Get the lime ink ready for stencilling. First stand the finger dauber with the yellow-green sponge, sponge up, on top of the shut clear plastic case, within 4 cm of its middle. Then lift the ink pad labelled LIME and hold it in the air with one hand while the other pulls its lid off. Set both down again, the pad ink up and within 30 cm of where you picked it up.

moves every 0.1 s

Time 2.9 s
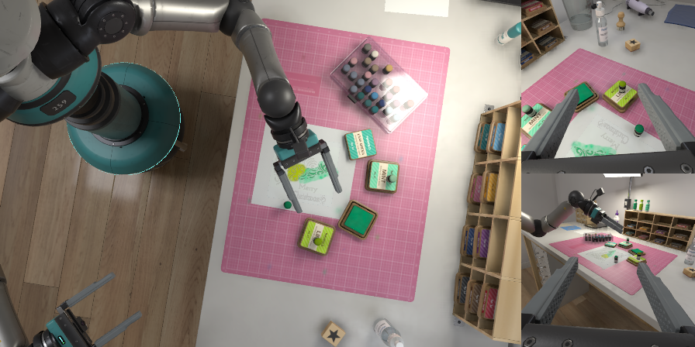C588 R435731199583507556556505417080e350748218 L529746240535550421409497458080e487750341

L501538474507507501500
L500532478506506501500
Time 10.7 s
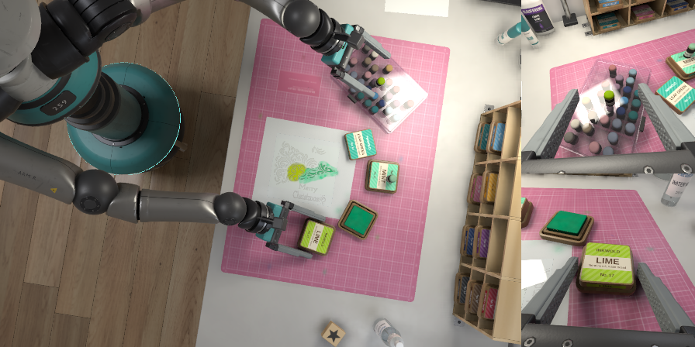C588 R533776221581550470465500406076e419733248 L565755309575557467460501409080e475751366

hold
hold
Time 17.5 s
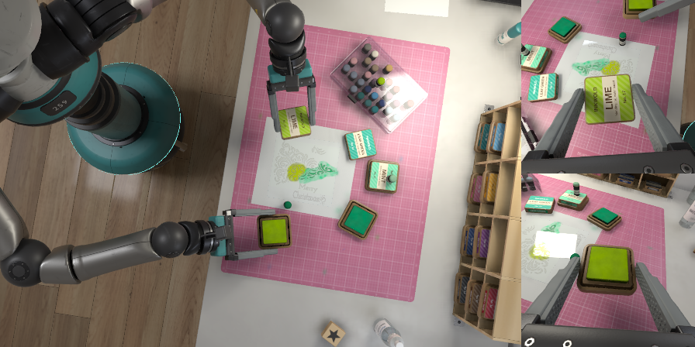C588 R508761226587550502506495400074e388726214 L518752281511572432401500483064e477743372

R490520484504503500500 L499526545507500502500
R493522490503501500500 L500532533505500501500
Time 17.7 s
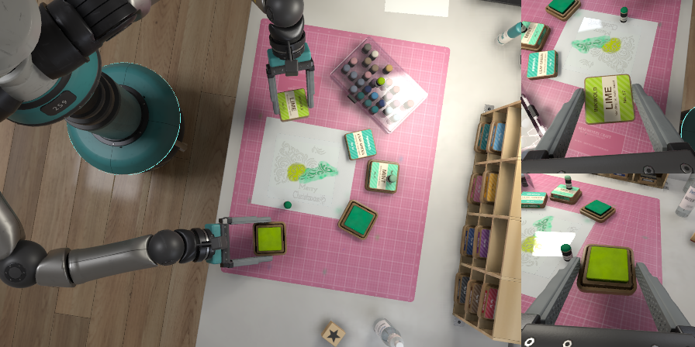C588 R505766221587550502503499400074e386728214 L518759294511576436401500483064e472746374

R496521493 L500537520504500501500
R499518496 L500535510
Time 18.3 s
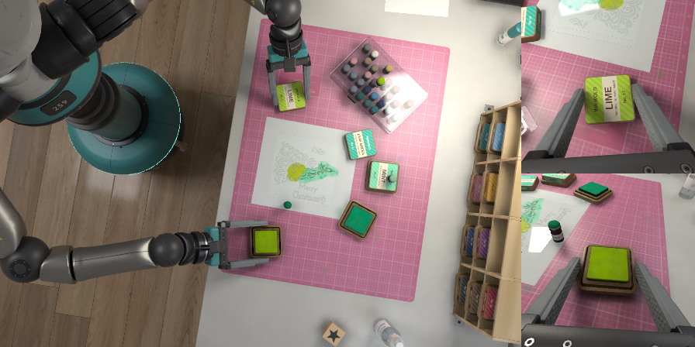C588 R504776219587550502502501400074e385732215 L518776300510578439401500483064e463752376

R500503500
hold
hold
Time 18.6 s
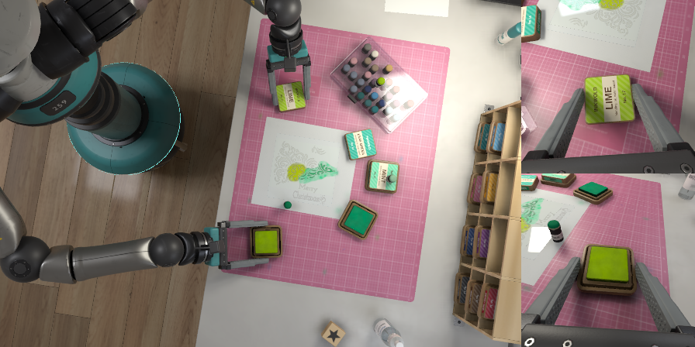C588 R504776219587550502502500400074e385733215 L518776300510578439401499483064e463752376

R500502500500500501510 L500502500500500500516
R500501500 L500501500
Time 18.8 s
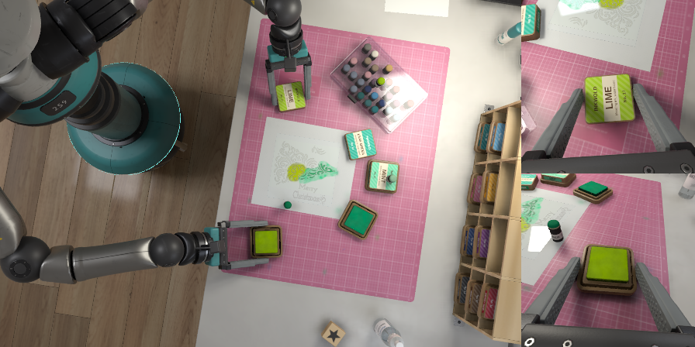C588 R504776219586550502502500400079e386732215 L518777300510578439401499483072e463752376

hold
hold
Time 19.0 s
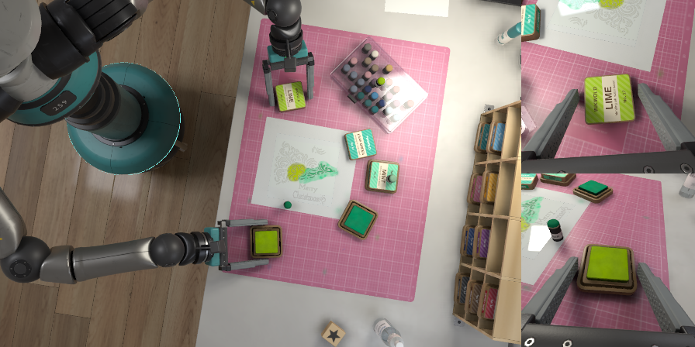C588 R504776219586550502502500400080e386732215 L518776300510578439401499483080e463753376

hold
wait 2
R498486500 L499486502
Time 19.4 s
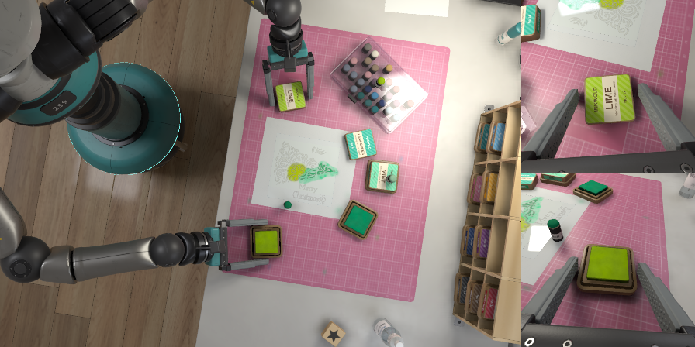C588 R504776219586550502502500400080e386732215 L518776300510578439401499483080e463753376

R495472500e492483491 L499472506
R485465500 L497466515
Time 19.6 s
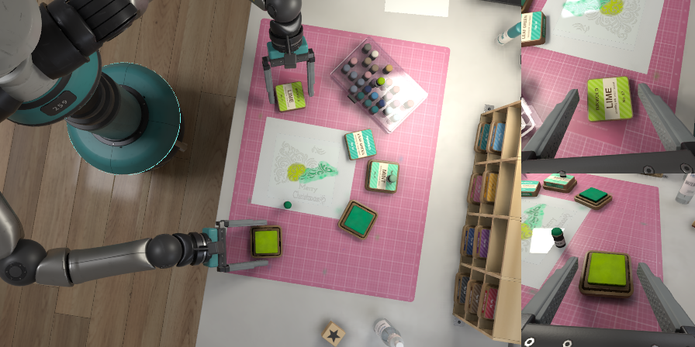C588 R503770219586550502502500400080e384729213 L518770301510578439401499483080e464751377

R477468500 L496467522
R476473499 L495473522
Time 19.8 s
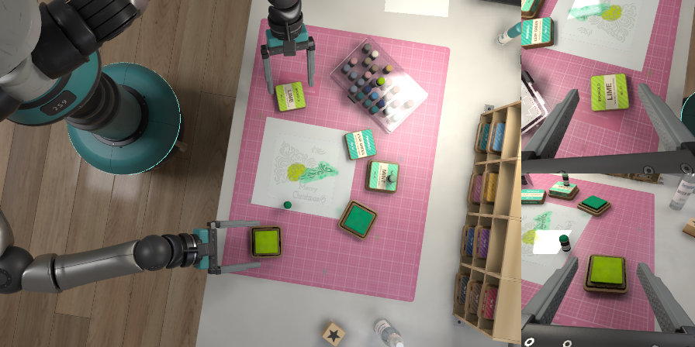C588 R498763219586550502502500400080e379726210 L517763306510578439401500483080e464749378

R481480500 L497481518
R490490501 L499490511
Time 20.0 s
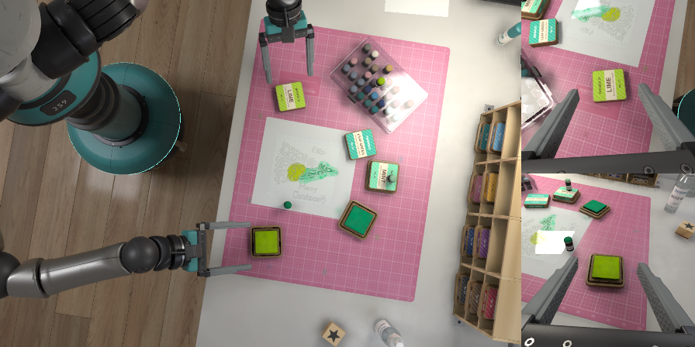C588 R493758219586550502502500400080e374724209 L516759311510578439401500483080e464748379

R497497500
L500500500
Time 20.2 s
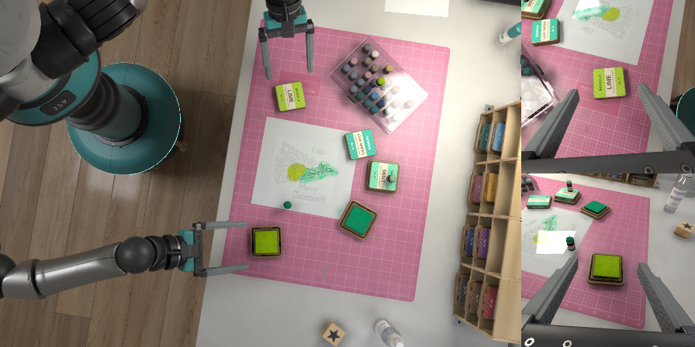C588 R493757219586550502502500400080e374724208 L516758312510578439401499483080e464748379

hold
hold
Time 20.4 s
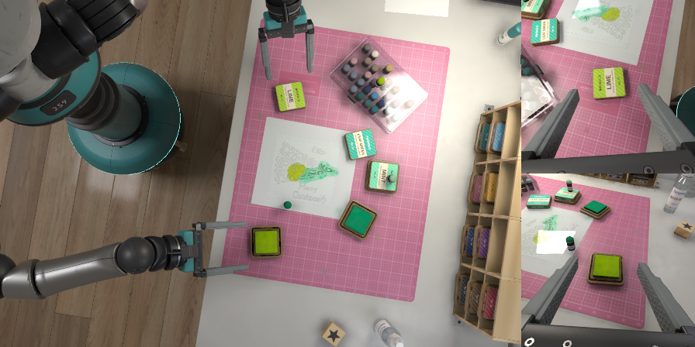C588 R492757219586550502502500400080e374724208 L516758311510578439401499483080e464748379

hold
hold
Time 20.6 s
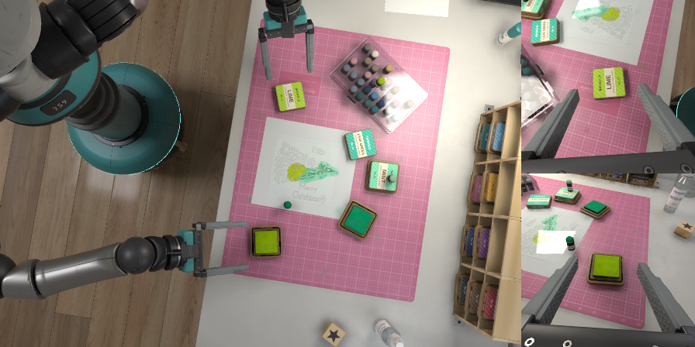C588 R493757219586550502502500400080e374724208 L516758311510578439401499483080e464748379

hold
hold
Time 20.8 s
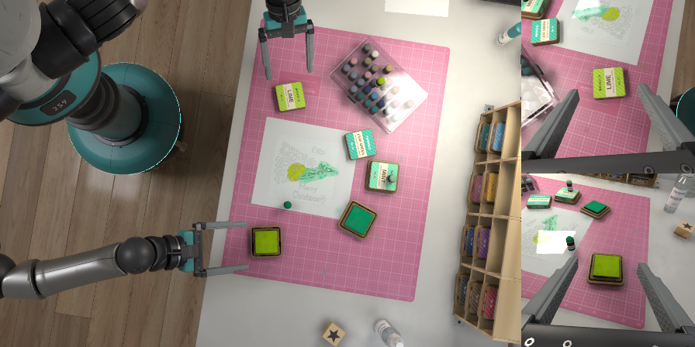C588 R493757219586550502502500400080e374724208 L516758311510578439401499483080e464748379

hold
hold
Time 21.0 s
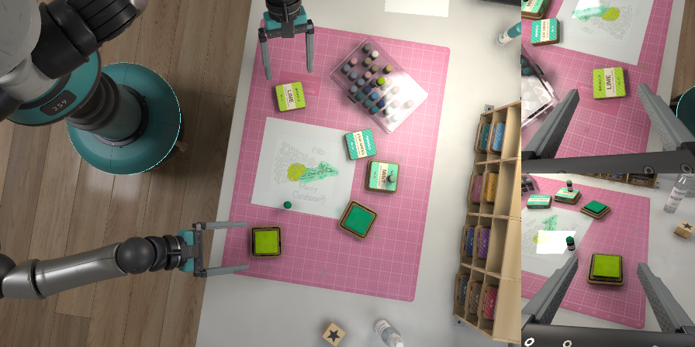C588 R493757219586550502502500400080e374724208 L516758311510578439401499483080e464748379

done
